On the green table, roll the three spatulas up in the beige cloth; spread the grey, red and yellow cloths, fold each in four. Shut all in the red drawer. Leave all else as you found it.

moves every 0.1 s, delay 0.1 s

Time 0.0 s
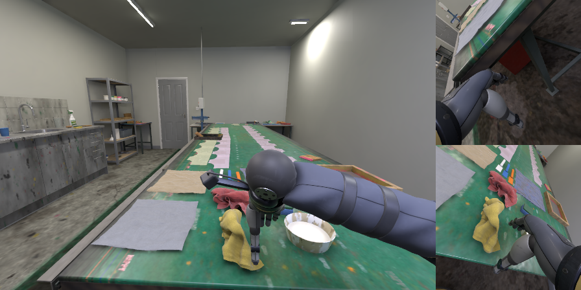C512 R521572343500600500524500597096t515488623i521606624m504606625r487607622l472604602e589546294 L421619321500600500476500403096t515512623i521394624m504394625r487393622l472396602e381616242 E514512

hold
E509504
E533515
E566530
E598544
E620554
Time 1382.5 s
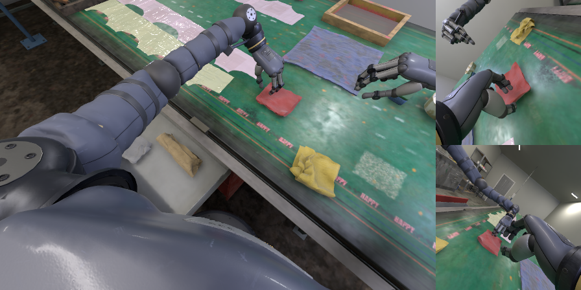C562 R594586338449582527428442538021t515529624i523565625m506565625r490540566l479539560e630569241 L543619373517599499428513568032t515476624i524429625m506430626r490459565l479460559e465579339 E522562

L498507502
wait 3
L500500500
hold
hold
L500501500
hold
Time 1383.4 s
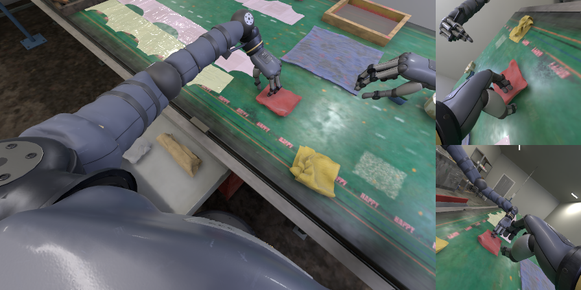C562 R594586338449582527428442538021t515529624i523565625m506565625r490540566l479539560e630569241 L543621374517598498428514568033t515477624i524429625m506429625r490459565l479460559e465580338 E522562

L500501500
L500501500
L500502500
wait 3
L501501499t500496500i500504500m500505500
hold
L502502498t500495500i500504500m500505500
L503501497t500495500i500504500m500505500
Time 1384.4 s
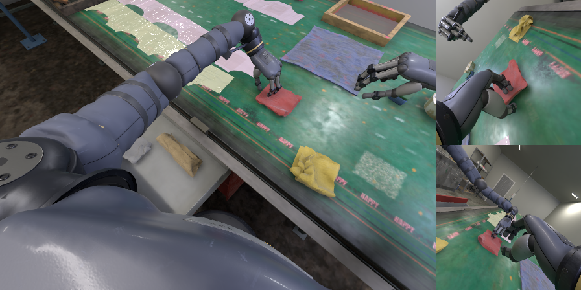C562 R594586338449582527428442538021t515529624i523565625m506565625r490540566l479539560e630569241 L543622374517598499428514568029t515476624i524432625m506433626r490459565l479460559e465580338 E522562

L503501497i500504500
L503501498t500495500i500504500
L502501497t500499500i500499500
L502501497t501494499i500502500m500504499
L502501498t502488497i499505499m500507498r500500497l500500498
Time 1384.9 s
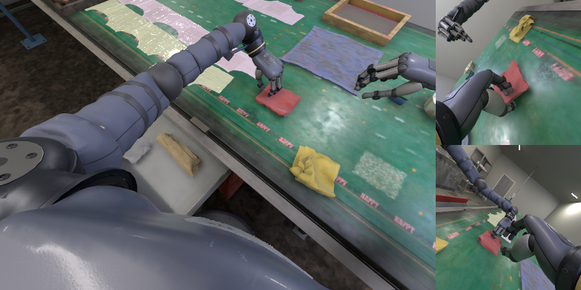C562 R594586338449582527428442538021t515529624i523565625m506565625r490540566l479539560e630569241 L544622373517598499428514568019t514472625i524437625m506438625r490459565l479460559e466581338 E522562

Lt502484495i499508498m500508497
L500500500t501489497r500500497l501500497
Lt500498500i500502500m500502500r500500497
Lt499505502i500498501m500499501l501499498
L500500500t500502501i500500501m500500501r500500497l500500498
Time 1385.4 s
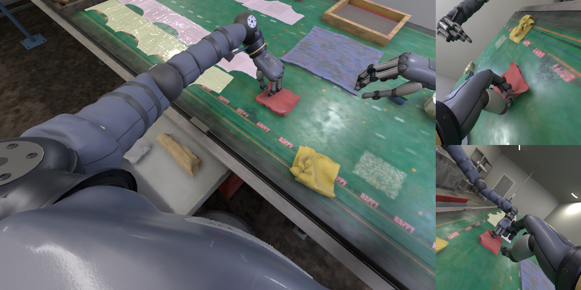C562 R594586338449582527428442538021t515529624i523565625m506565625r490540566l479539560e630569241 L545622372517598498428514568001t516460622i523443624m506445623r490459562l479460556e466581338 E522562

L501501499t500498500i500502500m500502500l500500498
Lr500499497l500500498
L501501499t500496499i500502499m500503499l500499498
L502502499i500502499r500499498l500499498
L502502498r500499498
